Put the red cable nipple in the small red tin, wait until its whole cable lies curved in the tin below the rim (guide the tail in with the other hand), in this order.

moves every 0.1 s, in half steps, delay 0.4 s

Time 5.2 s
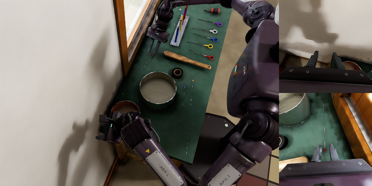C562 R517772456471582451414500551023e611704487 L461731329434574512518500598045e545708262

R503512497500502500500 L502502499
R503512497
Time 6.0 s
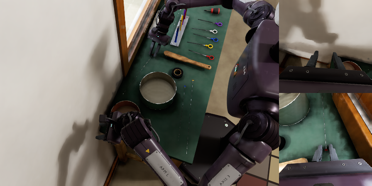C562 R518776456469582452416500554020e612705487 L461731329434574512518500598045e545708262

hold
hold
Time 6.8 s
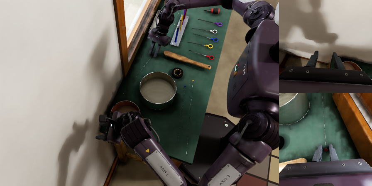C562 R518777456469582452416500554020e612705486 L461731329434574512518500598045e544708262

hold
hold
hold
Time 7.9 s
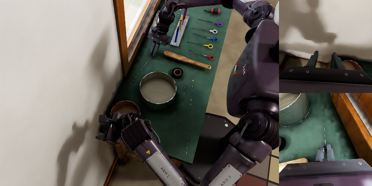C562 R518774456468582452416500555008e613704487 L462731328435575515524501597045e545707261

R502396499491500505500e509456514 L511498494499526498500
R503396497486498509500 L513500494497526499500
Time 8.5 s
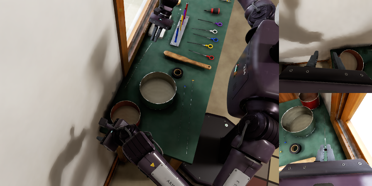C562 R518743456465578448417499555008e616693491 L465730327444576533552502585045e551700252

R487478399500494500500 L512500492497526497500
R487482401500494500500e444504490 L513500494497528499500e495482497
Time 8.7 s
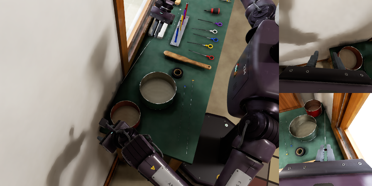C562 R518733452464575445416499554008e617690492 L466729326448577537561502580045e552699251

R490488402500492500500e441502487 L513498494499528498500e494476496
R490490402503494501500e435506481 L514498491499526498500e492484501
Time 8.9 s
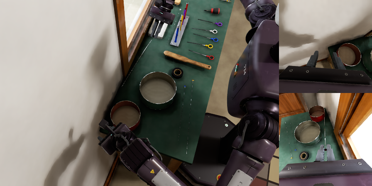C562 R517727443466574443414500551008e615687492 L467729326453577542568502573045e553698250

R488494405503494501500e433498480 L515498493497526499500e490486503
R487496408502494499500e429494476 L515498493497526499500e487482504
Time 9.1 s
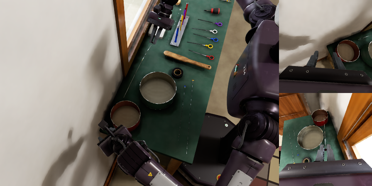C562 R515725432467575442413500549008e609689491 L468729325458579546576502565045e553697250

R487496408502494499500e428490473 L513500494499526498500e485482505
R490498409502494499500e429486468 L515500493499526498500e483484507
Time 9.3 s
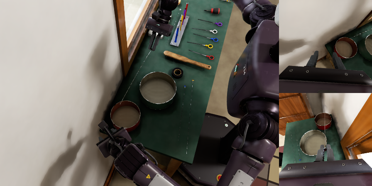C562 R514723421469575441411500547008e603689490 L469729324464579550582501557045e553694249

R490500411502494499500e429490462 L515498493497526499500e480486511
R491500419502494499500 L515496493497524499500e480486511
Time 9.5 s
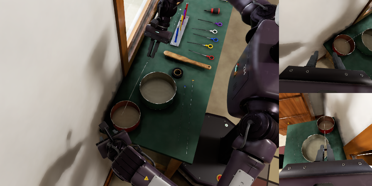C562 R512723410470576442410499544008e597689488 L471729323470580552588502548045e552693249

R495500453 L510498497499516498500e484492509
R502500487
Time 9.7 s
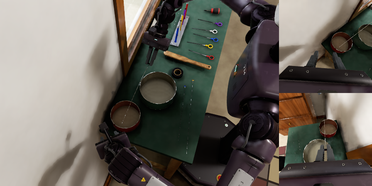C562 R510722400472576442409499542008e589689485 L472729323476580555592501539045e551690249

L505500503
R504500505500500500500
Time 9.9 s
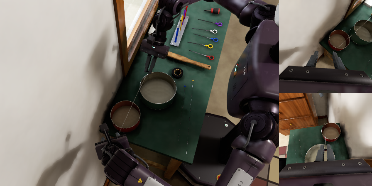C562 R509722390474577442408499540008e581688481 L473728322482581556595501530045e550689249

hold
hold
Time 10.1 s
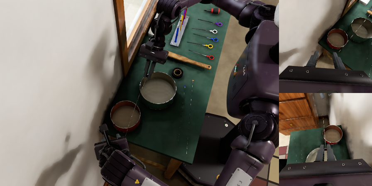C562 R508722386475577442408499539008e576688477 L474728321485581557597500525045e549687250

hold
hold
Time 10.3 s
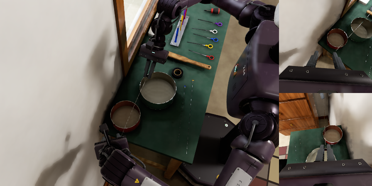C562 R509722386475577442408499539008e577688477 L474728321485581557597500525045e549687250

hold
hold
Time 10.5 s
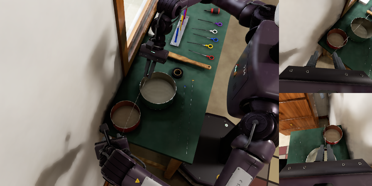C562 R509722386475577442408500539008e576688477 L474728321485581557597500525045e549687250

hold
hold
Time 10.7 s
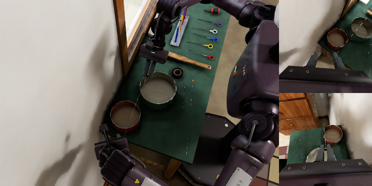C562 R509722386475577442408500539008e576688477 L474728321485581557597500525045e549687250

hold
hold
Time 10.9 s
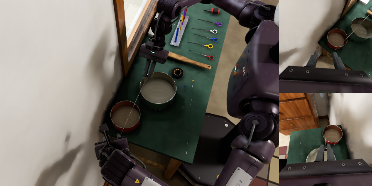C562 R509722386475577442408500539008e576688477 L474728321485581557597500525045e549687250

hold
hold
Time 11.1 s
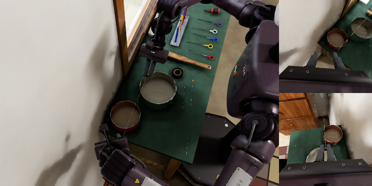C562 R509722386475577442408500539008e576688477 L474728321485581557597500525045e549687250

hold
hold
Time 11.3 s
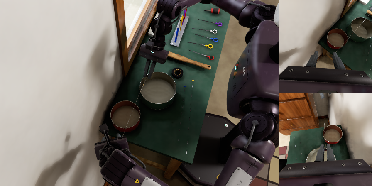C562 R509722386475577442408500539008e576688477 L474728321485581557597500525045e549687250

hold
hold
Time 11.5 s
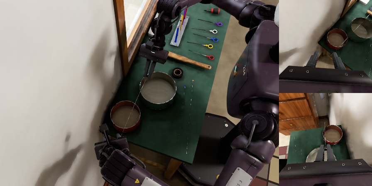C562 R509722386475577442408500539008e576688477 L474728321485581557597500525045e549687250

hold
hold
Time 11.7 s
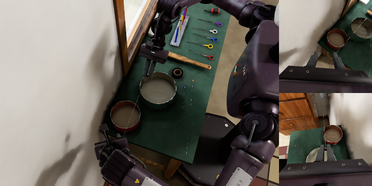C562 R509722386475577442408500539008e576688477 L474728321485581557597500525045e549687250

hold
hold
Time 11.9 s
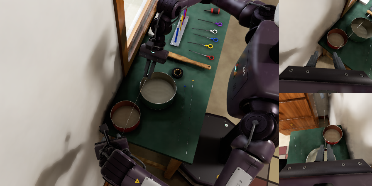C562 R509722386475577442408500539008e576688477 L474728321485581557597500525045e549687250

hold
hold
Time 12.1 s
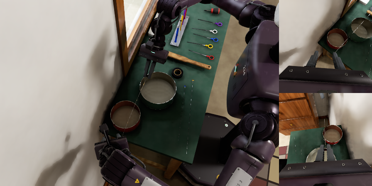C562 R509722386475577442408500539008e576688477 L474728321485581557597500525045e549687250

R499502496 L503498501
R476506478496494501500 L504482501497508503500
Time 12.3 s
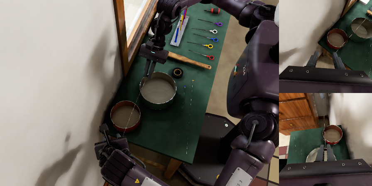C562 R509722386475577442408500539008e576688477 L474728321485581557597500525045e549687250

R451510457494490500500 L506466500495514504500e476476512
R439520448494488500500 L504464501495516504500e478460509
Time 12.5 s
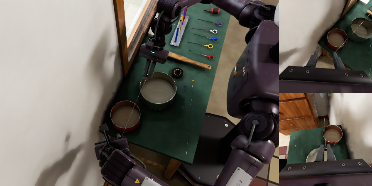C562 R509722386475577442408500539008e576688477 L474728321485581557597500525045e549687250

R439526448494488502500 L504468501493518504497e480452509
R442536451497490503500 L506472500493518504500e484454509
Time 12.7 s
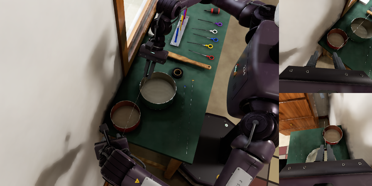C562 R508722385475577442408500539008e576688477 L474727321485581557597500524045e549687250

R447544454499492504500 L508474499495518504500e484458509
R458558461501494504500 L509480501495518504500
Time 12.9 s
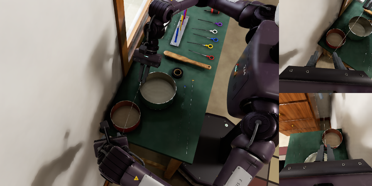C562 R501723379478576438406501534008e571688472 L474723321488582556598502518045e547685250

R469572468504496501500 L506484500493518504500
R479580480508498499500 L504488501493518504500e487460512
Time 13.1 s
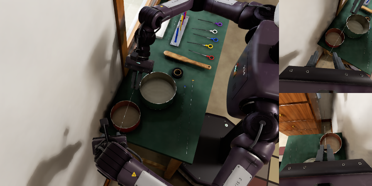C562 R494727373481574436405501530008e565688466 L474720321490583555599504511045e546680251

R488582489512500498500 L504490501495518504500e488460514
R496582495516502497500 L506496500495518504500e488470514
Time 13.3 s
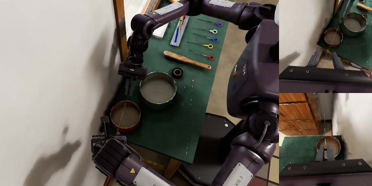C562 R489731369482574435404501527008e560688460 L475717321492584554600505506042e545675251

R499576496518502496500 L506500500493518504497e488472514
R499572496518500496500 L506506500493518504500
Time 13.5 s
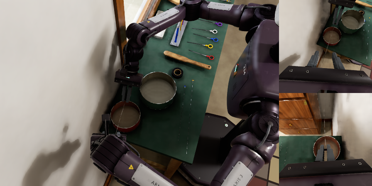C562 R485738366483575436403500525008e557690454 L475716321495585552600507499042e544672252

R499566496520500496500 L506510500495518504500e488484514
R499562498522502495500 L506518500495518504500e487482517
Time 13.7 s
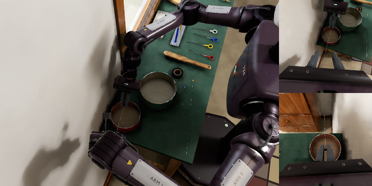C562 R483750364485579441403500525008e555692449 L475714321498586551599509490042e543668253

R502556499523500495500 L504522501495518504500e487482517
R504550501523500495500 L504528501495518504497e490484514
